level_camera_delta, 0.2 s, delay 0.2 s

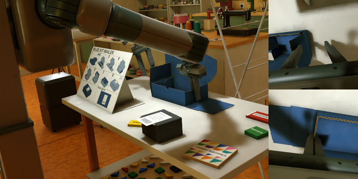R 257 489 1386, 14 98 11, -60 0 80, 2. L 44 400 1609, 22 95 -24, -56 32 76, 80. Base. Camera 516, -3 29 96, 100 10 0

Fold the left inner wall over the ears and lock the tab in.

R500501500500500500498 L526504464531498513501 B500500500
